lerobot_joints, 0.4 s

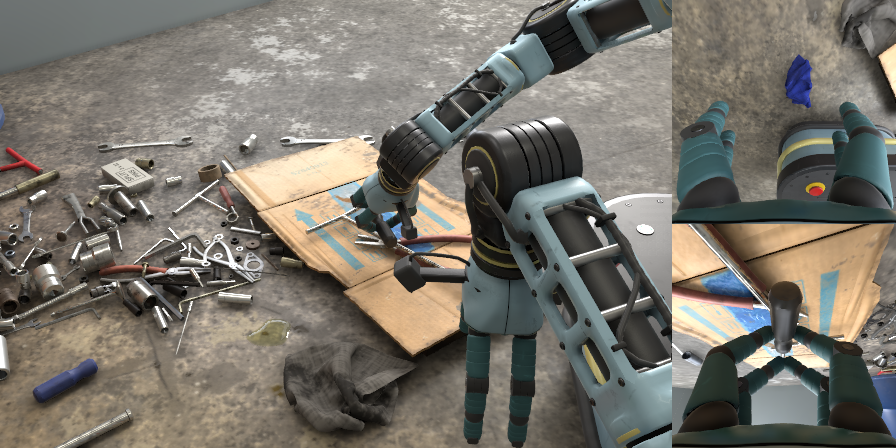R joints 44 44 -74 90 27 -88 26, 493 -322 111, 23 -49 -84, 91 42 0, 15, tips 19 -15 129, 19 15 130, -19 5 127, -19 -5 127. L joints 37 50 -37 131 70 -115 152, 360 200 306, 0 0 -100, 0 -100 0, 112, tips 19 66 131, 19 -66 131, -19 -66 131, -19 66 131. Torso joints 56. Camera 441 682 813, 10 -81 -58, -99 -11 -2
{"right_j1.pos": 44.3, "right_j2.pos": 43.8, "right_j3.pos": -73.6, "right_j4.pos": 90.5, "right_j5.pos": 26.9, "right_j6.pos": -87.8, "right_j7.pos": 26.4, "right_grip.pos": 13, "right_thumb_x.pos": 19.2, "right_thumb_y.pos": -15.4, "right_thumb_z.pos": 129.5, "right_index_x.pos": 18.6, "right_index_y.pos": 15.3, "right_index_z.pos": 130.2, "right_middle_x.pos": -18.6, "right_middle_y.pos": 5.3, "right_middle_z.pos": 126.5, "right_ring_x.pos": -18.6, "right_ring_y.pos": -5.0, "right_ring_z.pos": 126.6, "left_j1.pos": 37.2, "left_j2.pos": 49.6, "left_j3.pos": -37.2, "left_j4.pos": 131.2, "left_j5.pos": 69.7, "left_j6.pos": -115.2, "left_j7.pos": 151.7, "left_grip.pos": 100, "left_thumb_x.pos": 18.6, "left_thumb_y.pos": 66.1, "left_thumb_z.pos": 131.1, "left_index_x.pos": 18.6, "left_index_y.pos": -66.0, "left_index_z.pos": 131.1, "left_middle_x.pos": -18.6, "left_middle_y.pos": -66.0, "left_middle_z.pos": 131.1, "left_ring_x.pos": -18.6, "left_ring_y.pos": 66.1, "left_ring_z.pos": 131.0, "t1.pos": 56.3}

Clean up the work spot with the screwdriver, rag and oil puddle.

{"right_j1.pos": 44.2, "right_j2.pos": 59.6, "right_j3.pos": -74.0, "right_j4.pos": 87.7, "right_j5.pos": 30.7, "right_j6.pos": -61.6, "right_j7.pos": 2.5, "right_grip.pos": 1, "right_thumb_x.pos": 19.1, "right_thumb_y.pos": 3.9, "right_thumb_z.pos": 120.0, "right_index_x.pos": 18.6, "right_index_y.pos": -15.7, "right_index_z.pos": 112.2, "right_middle_x.pos": -18.6, "right_middle_y.pos": -14.2, "right_middle_z.pos": 114.6, "right_ring_x.pos": -18.6, "right_ring_y.pos": 14.7, "right_ring_z.pos": 113.8, "left_j1.pos": 37.3, "left_j2.pos": 49.5, "left_j3.pos": -37.2, "left_j4.pos": 131.2, "left_j5.pos": 69.8, "left_j6.pos": -115.4, "left_j7.pos": 151.8, "left_grip.pos": 100, "left_thumb_x.pos": 18.6, "left_thumb_y.pos": 66.1, "left_thumb_z.pos": 131.1, "left_index_x.pos": 18.6, "left_index_y.pos": -66.0, "left_index_z.pos": 131.1, "left_middle_x.pos": -18.6, "left_middle_y.pos": -66.0, "left_middle_z.pos": 131.1, "left_ring_x.pos": -18.6, "left_ring_y.pos": 66.1, "left_ring_z.pos": 131.0, "t1.pos": 55.4}
